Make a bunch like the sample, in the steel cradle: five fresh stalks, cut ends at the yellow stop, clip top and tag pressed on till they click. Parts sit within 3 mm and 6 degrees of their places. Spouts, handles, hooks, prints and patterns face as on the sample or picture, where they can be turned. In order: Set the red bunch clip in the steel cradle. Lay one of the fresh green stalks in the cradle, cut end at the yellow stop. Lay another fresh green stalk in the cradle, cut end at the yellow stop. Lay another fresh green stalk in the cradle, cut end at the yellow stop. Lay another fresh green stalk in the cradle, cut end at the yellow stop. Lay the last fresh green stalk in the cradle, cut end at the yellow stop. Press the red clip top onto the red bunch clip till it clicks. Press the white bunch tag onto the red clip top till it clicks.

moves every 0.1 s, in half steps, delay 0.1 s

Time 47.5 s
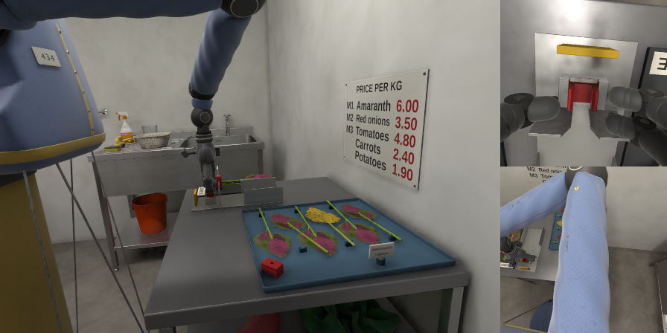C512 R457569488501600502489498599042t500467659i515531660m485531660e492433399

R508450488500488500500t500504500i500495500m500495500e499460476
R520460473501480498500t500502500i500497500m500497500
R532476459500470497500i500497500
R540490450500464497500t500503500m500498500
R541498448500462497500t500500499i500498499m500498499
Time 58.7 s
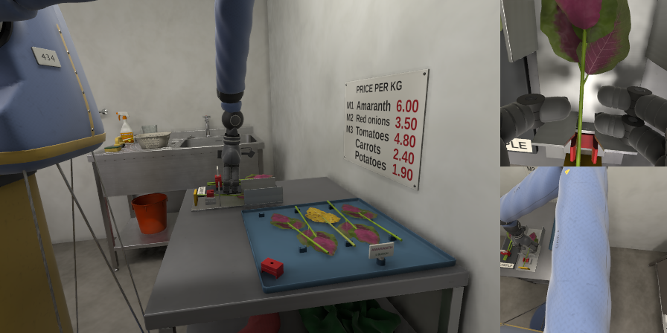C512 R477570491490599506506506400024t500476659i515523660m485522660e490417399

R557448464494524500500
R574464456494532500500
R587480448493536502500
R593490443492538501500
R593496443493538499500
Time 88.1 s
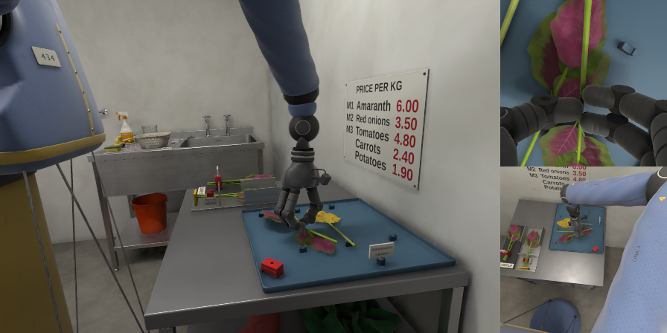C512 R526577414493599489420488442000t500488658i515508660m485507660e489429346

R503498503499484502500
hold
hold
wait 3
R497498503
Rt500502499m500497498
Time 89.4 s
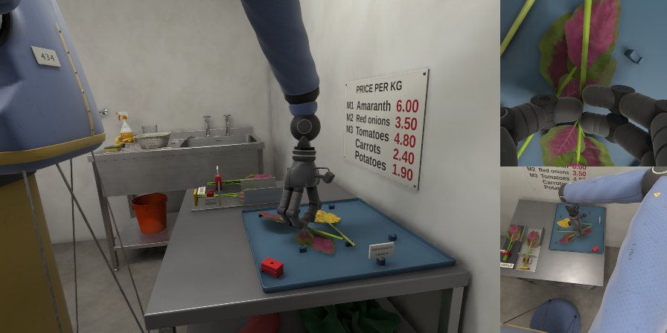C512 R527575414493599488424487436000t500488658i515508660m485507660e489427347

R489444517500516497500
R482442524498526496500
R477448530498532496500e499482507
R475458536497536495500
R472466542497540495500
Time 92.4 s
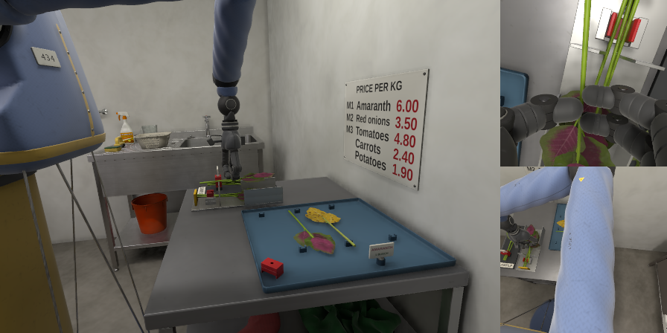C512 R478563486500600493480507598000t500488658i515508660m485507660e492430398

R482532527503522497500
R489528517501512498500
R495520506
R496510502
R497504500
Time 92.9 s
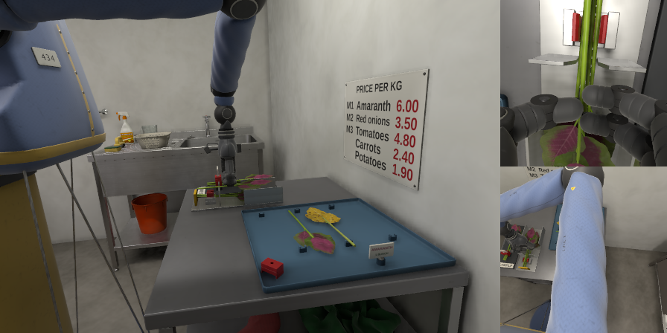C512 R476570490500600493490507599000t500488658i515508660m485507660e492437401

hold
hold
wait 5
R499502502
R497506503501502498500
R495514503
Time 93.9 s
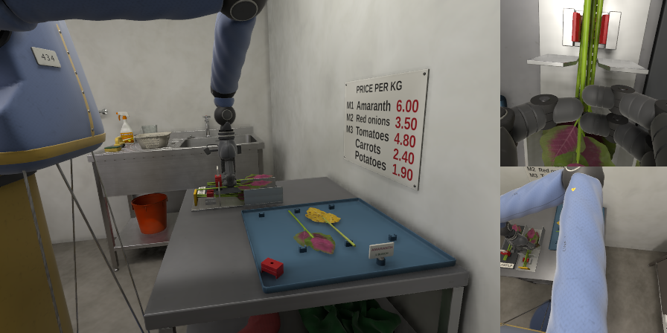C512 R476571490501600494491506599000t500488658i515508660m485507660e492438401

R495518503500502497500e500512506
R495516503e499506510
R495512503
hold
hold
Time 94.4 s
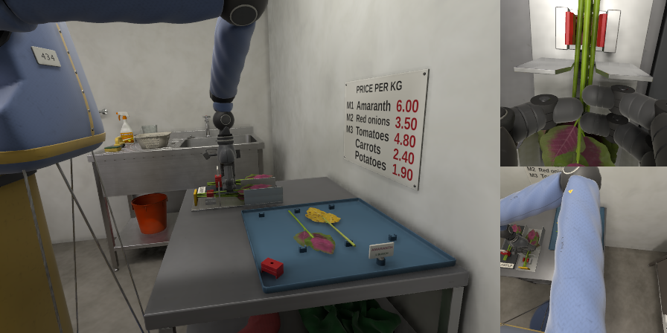C512 R475575491502600494491506599000t500488658i515508660m485507660e492439403

hold
Rt500502500m500498499
Rt500501500i500499500m500499500
Rt500499500i500501500m500501500
Rt500497500i500502500m500502500
Rt500496500i500504500m500504500
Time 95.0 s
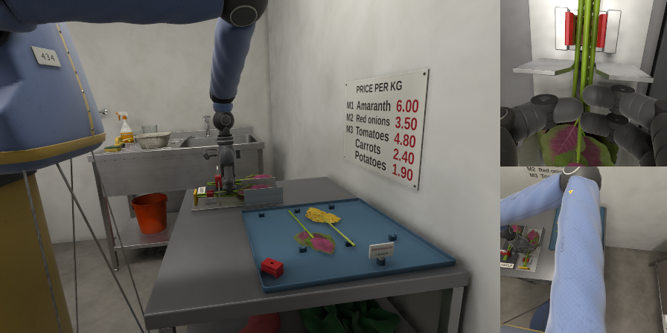C512 R475575490502600494491506599000t500487659i515508660m485508660e492439403

Rt500492500i500509500m500510500
Rt500490500i500513500m500513500
Rt500493500
Rm500506500
hold
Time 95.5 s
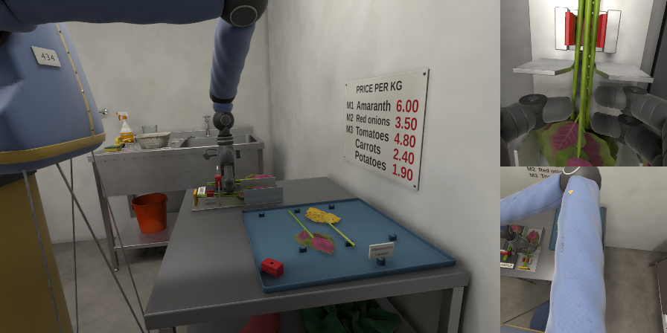C512 R475575490502600494491506599022t500477659i515521660m485521660e492439403

hold
hold
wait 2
R500486500
R501472498500496500500
R509458489500490500500
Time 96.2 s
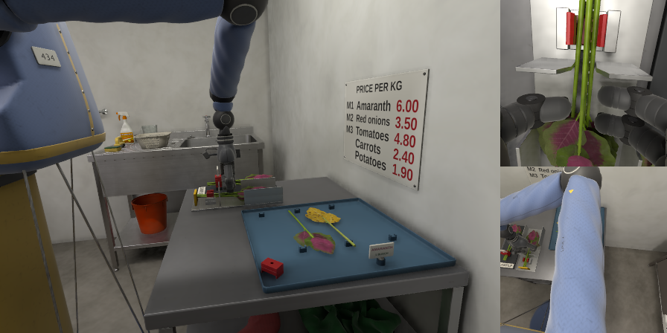C512 R476572490502600494490506599024t500476659i515523660m485522660e492438402

R518452479502482501500
R530456462502472501500
R540468453502464501500
R544482448502460501500e502466439
R545492447503460500500e500474445
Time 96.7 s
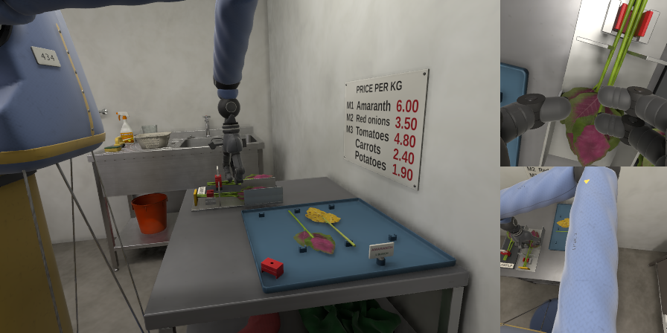C512 R484563480502600496464504593024t500476659i515523660m485522660e493428389

R547494448503462500500e500478442
R547496448500462500500e500482442
R547498448500462500500e497482451
R548500444501460498500e496482446
R548498446503460500500e495482441
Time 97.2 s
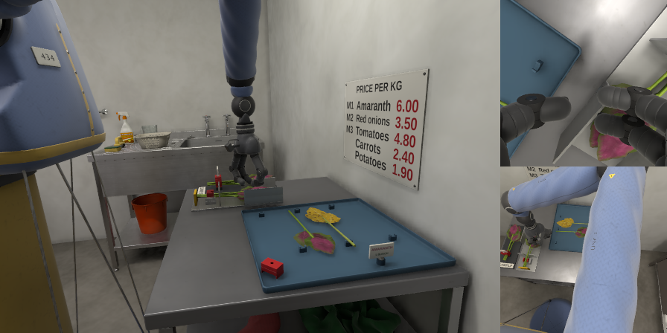C512 R497563466503600499434503575024t500476659i515523660m485522660e492421375

R547498445501460498500e494484448
R548496446501460498500e493484452
R544498448501460498500e492486454
R547498448501460498500e492486454
R548498446501462498500e492490457
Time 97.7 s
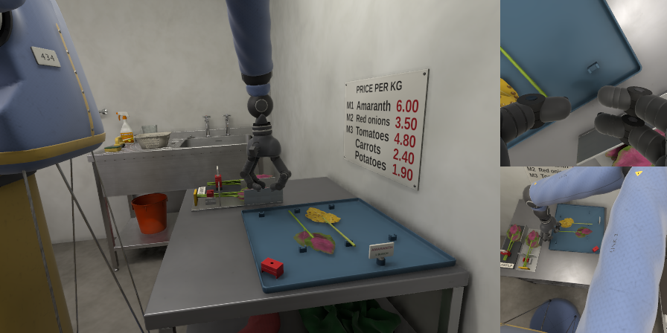C512 R510563451504600502411503546024t500476659i515523660m485522660e490416362

R548498446501462498500e491488458
R545500447500460497500e491488464
R544504448501460496500e492492467
R544512451501460496500e495518459
R540526456500462497500e498544453
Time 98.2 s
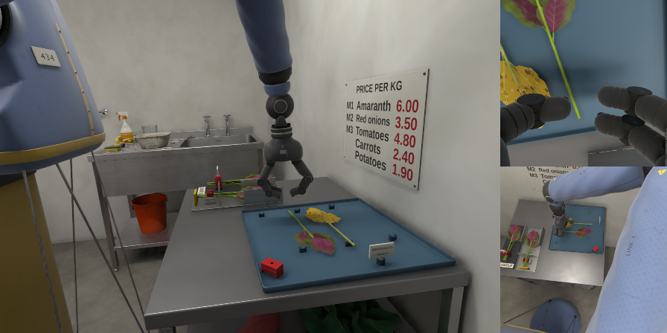C512 R523565437505600504401505511024t500476659i515523660m485522660e488414351

R536536457500462497500e499562452
R531542466501466496500e500566460
R525544474501472496500e501552477
R513536485500484497500e503530497
R504524495
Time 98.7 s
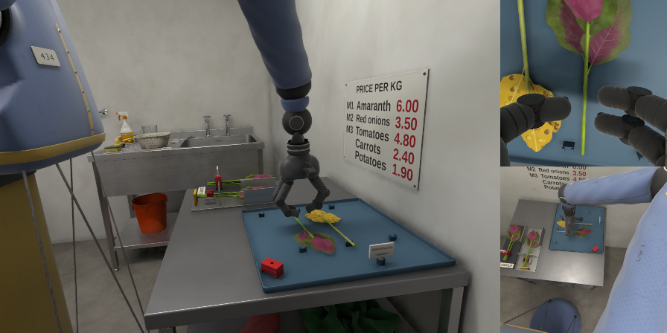C512 R531576428505600506401506484024t500476659i515523660m485522660e488426344

R499510502
R497500500500500500500
hold
hold
R497504500500500497500t500505500i500496500m500496500
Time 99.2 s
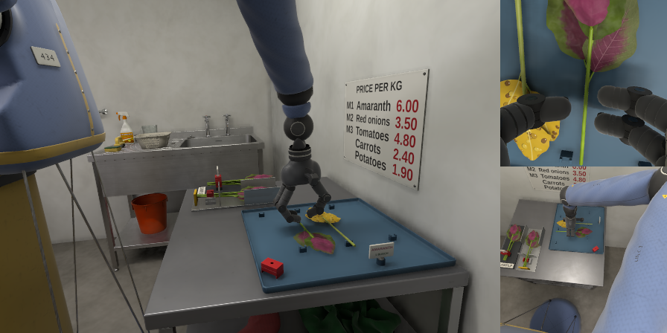C512 R531577427505600506402506483024t500476659i515523660m485522660e488427343

R496512499500500494500t500506500i500495500m500495500
R494524500501500493500i500495500m500495500e499538486
R496528502501500493500t500504500i500495500m500495500e497554476
R496526499i500495500m500495500e499548486
R498516499t500503500i500495500m500495500e500528494
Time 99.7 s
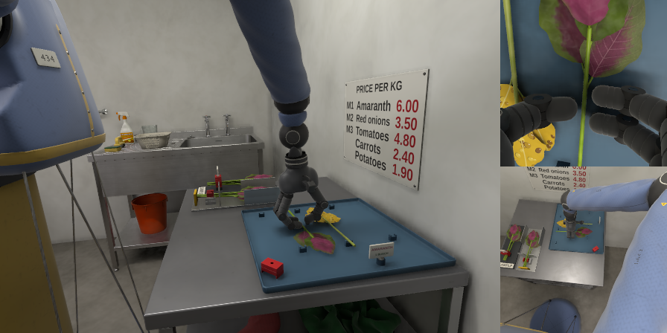C512 R531583427510599506402511483010t500483659i515516660m485515660e488435340

Rt500504500i500495500m500495500
R495504503t500504499i500495500m500495500
Rt500504500i500497502m500496501
R499500502t500504500i500496501m500496500
Rt500501500
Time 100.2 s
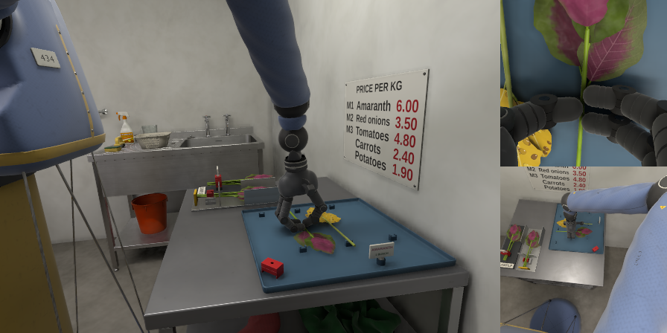C512 R531584427510599506402511483000t500488659i515508659m485509660e488436340

Rt500501498i500501500m500499499
Rt500502497i500500499m500498498
hold
Rt500503499i500499500m500497499
R497496500
R497488500
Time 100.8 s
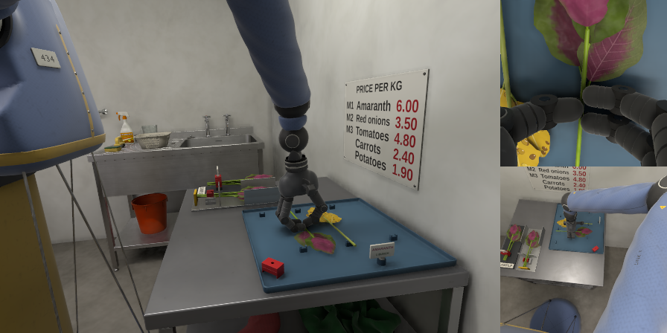C512 R531584427510599506402511483000t500488658i515508659m485508660e488436340

R497472503
R497452503
R495434506498496499500
R488424511497490500500
R479424524497480500500e498446509
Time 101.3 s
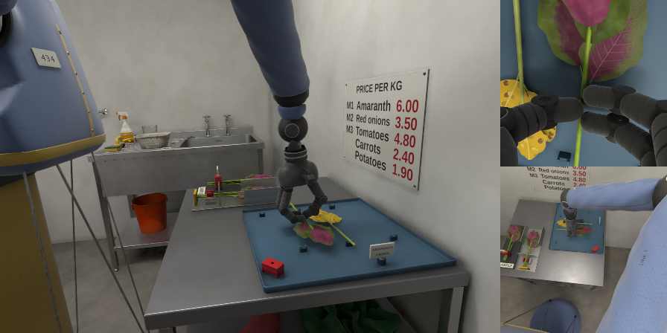C512 R530574427511599506402511481000t500488659i515508659m485508660e487428338

R469436534497470500500e500450518
R461452543497464500500e504462529
R456466549496460502500e506470536
R451480555496460502500e509482545
R448490558497460500500e510488547
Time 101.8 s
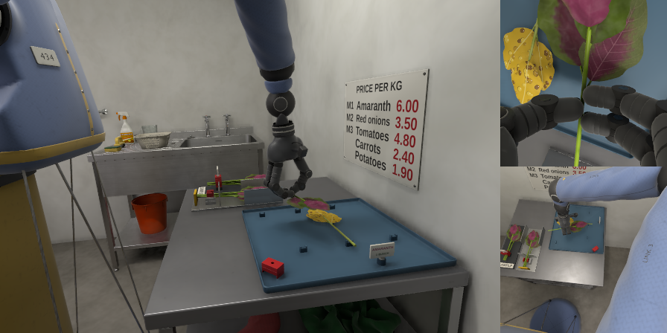C512 R521560437509599506412510453000t500488659i515508659m485508660e487417346

R445496561497460500500e510490550
R444498560499462502500
R445498561499462502500
R447496560497460500500
R447498560497460500500i500497499
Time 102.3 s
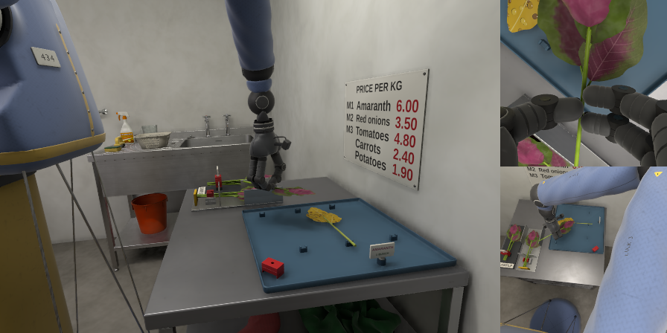C512 R507560453506600506435509425000t500488659i515508659m485508660e490414361

R447498560500460500500
R445498561500460500500e505492556
R444496560500460500500
R445496561499462502500
R445498561499462502500
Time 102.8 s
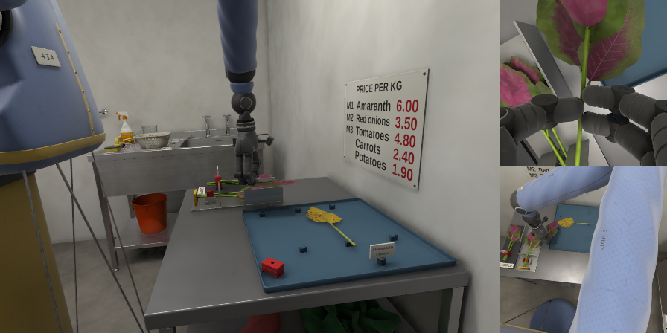C512 R493560469504600507467508406000t500488659i515508660m485508660e491412377

R447498560500460500500
R445498558500460500500
R449502554500464500500e495496564
R454510551500468500500e496502560
R466526537500476500500
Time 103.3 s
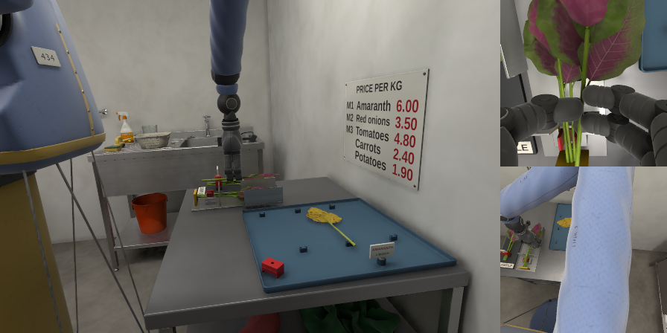C512 R480560484501600507501507400000t500488659i515508660m485508660e490410394

R479542522502486501500
R492542509
R497532503500498500500
R497516500
hold
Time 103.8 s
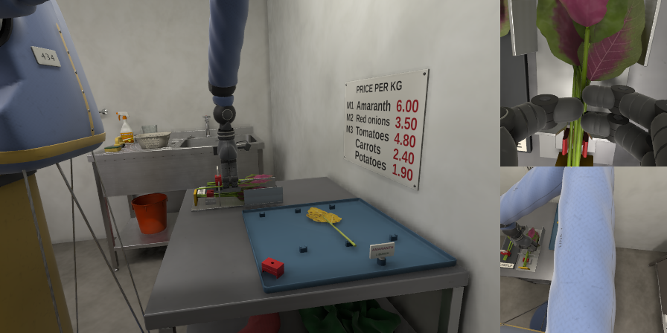C512 R476570488500600507510507401000t500488659i515508660m485508660e491418399

R499498502
hold
hold
R497500503
R498504506
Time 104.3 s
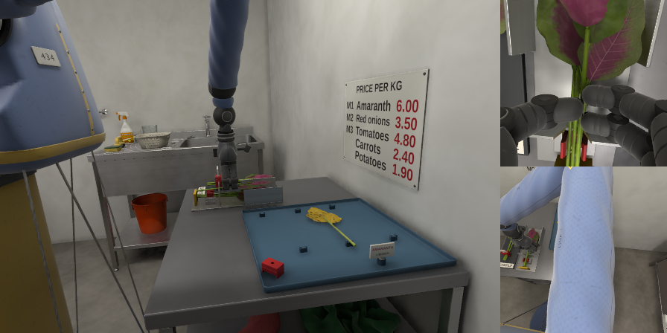C512 R476570488500600507510507401000t500488659i515508660m485508660e491418399

R498508506
R496514505499500502500
R495516503
R495512503
R496504502
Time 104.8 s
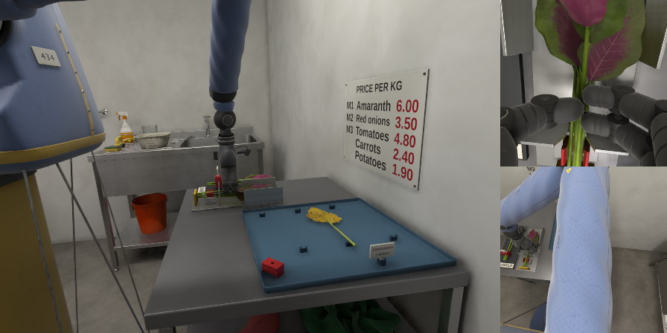C512 R476574489499600506510506401000t500488659i515508660m485508660e491421400

hold
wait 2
Rt500501499m500498499
Rt500501500i500499500m500499500
Rt500499500i500501500m500501500
Rt500497500i500503500m500503500
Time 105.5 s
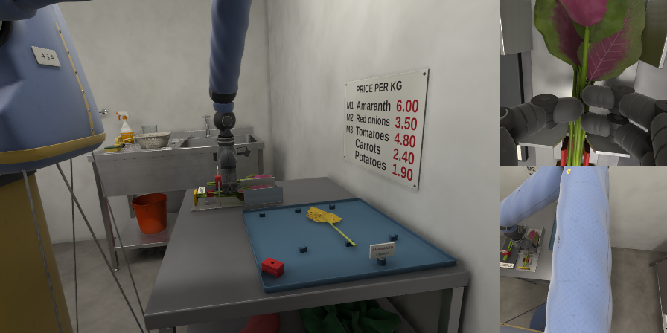C512 R476574489500600506510506401000t500488659i515508660m485508660e491421400

Rt500496500i500504500m500504500
Rt500490500i500511500m500511500
Rt500490500i500512500m500512500
Rt500493500
Rm500505500
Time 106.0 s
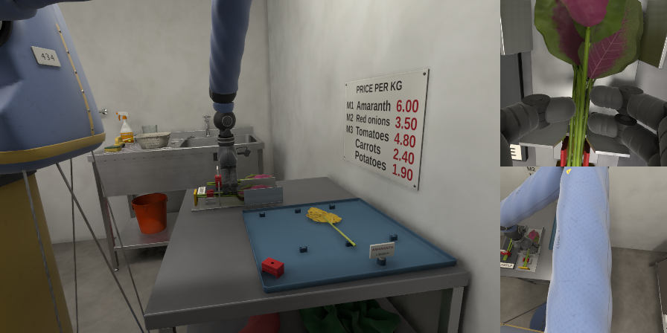C512 R476574489500600506510506401020t500477659i515519660m485519660e491421400

hold
hold
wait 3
R499486502t500495500i500506500m500505500
R498470499t500489501i500511500m500511500
R500448494
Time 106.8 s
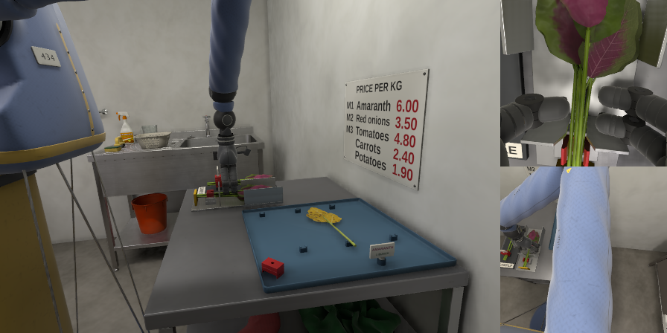C512 R476571489500600506510506401034t500471659i515527660m485527660e491419399

R502436486500504500500t500494500
R510444461497510500500e495452456
R517464433497514500500
R523482412496518502500
R526494396497522503500
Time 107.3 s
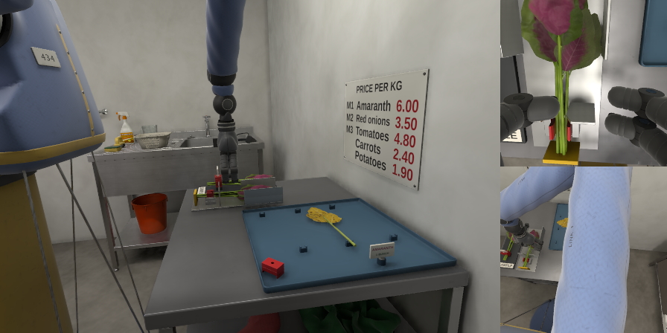C512 R479560475500600505500505400046t500465659i515533660m485533660e490409385

R527498391497522503500e497496398
R527498391496522502500e494492403
R527498391494522500500e490494407
R525498393496524502500e485494403
R527498391496524502500e482496401
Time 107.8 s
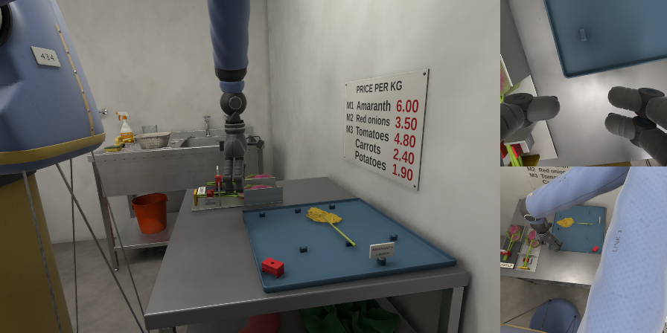C512 R487560446499600503479503402046t500465659i515533660m485533660e488407358

R528498390496524499500e479500401
R527498391496522499500e475500406
R527498391496522502500e471498407
R529496391496522502500e469498410
R528498393494522500500e468498415
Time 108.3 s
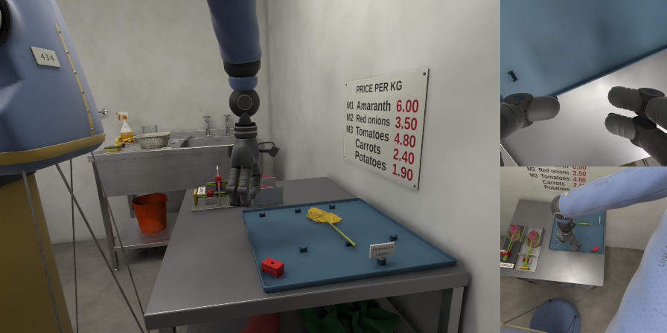C512 R494560416499600501459500409046t500465659i515533660m485533660e480406332

R527498391496524499500e463506411
R525500393496524499500e459540394
R527510394496524499500e455582380
R525526400496522499500e455602389
R523542417496520499500e463604414
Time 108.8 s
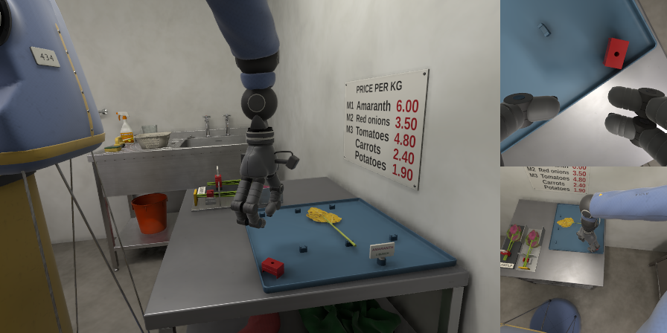C512 R502563387499600499441498419046t500465659i515533660m485533660e469419304

R518550436496518499500e471590439
R508542462e486556473
R504528483498504499500e495530490
R501510498498502499500e500510497
R497504500e500512500
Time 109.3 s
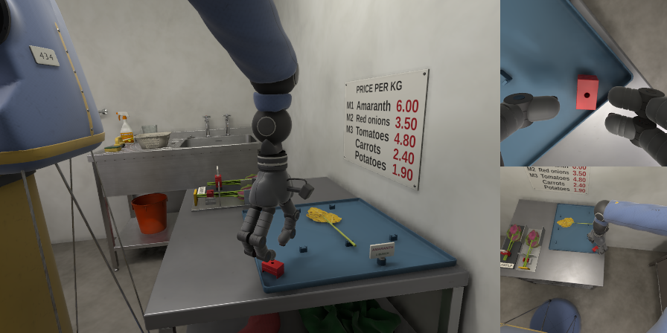C512 R504573376498600497434496425046t500465659i515533660m485533660e465431296

Re500502500
hold
R499498502
R494508500
R493516499
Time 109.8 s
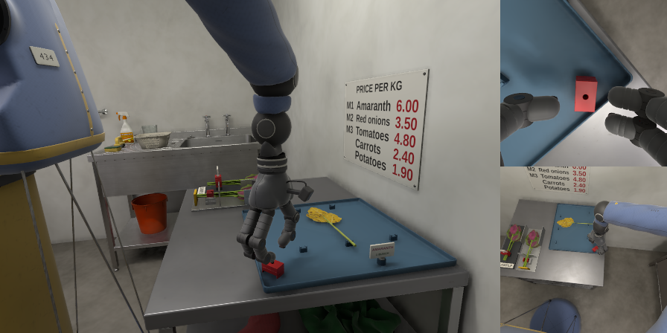C512 R504573376498600497434496425046t500465659i515533660m485533660e465432296

R494528498
R496536499
R496532502
R497522503
R499510502
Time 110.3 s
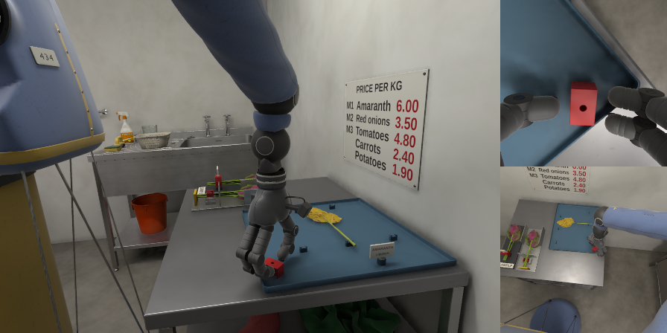C512 R503582376498600497434496425046t500465659i515533660m485533660e466437297

hold
hold
Rt500504500i500495501m500496501
Ri500495501
Ri500495500m500496501
